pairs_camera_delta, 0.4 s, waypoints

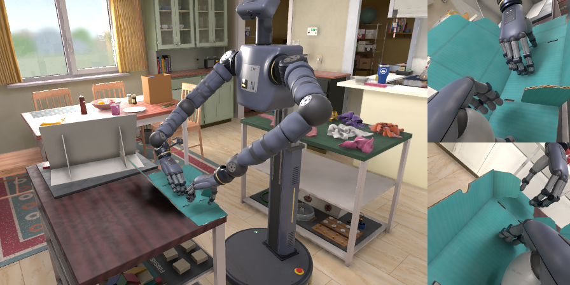R -159 192 1330, 4 95 31, 62 22 -75, 96, tips 15 -12 122, 21 104 125, 4 105 125, -13 105 122, -28 103 103. L -46 213 1164, -16 87 48, 94 28 -20, 50, tips 15 -14 124, 21 -79 126, 4 -79 125, -12 -80 122, -28 -82 109. Base. Camera 1468, -2 -94 -34

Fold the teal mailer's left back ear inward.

R: position x=+2 y=+13 z=+9 rotation rx=+0.0 ry=+0.5 rz=-0.9 grip=-10 thumb thumb_x=+4 thumb_y=+6 thumb_z=+1 index index_x=+0 index_y=+0 index_z=+0 middle middle_x=+0 middle_y=-1 middle_z=+1 ring ring_x=+0 ring_y=+0 ring_z=+0 little little_x=+0 little_y=+0 little_z=-1 | L: position x=-28 y=+32 z=-55 rotation rx=+7.9 ry=-19.9 rz=-6.6 grip=-1 thumb thumb_x=+0 thumb_y=+0 thumb_z=+0 index index_x=+0 index_y=+0 index_z=+0 middle middle_x=-1 middle_y=-1 middle_z=+0 ring ring_x=+0 ring_y=+0 ring_z=+0 | base forward=+0 left=+0 turn_left=+0.0
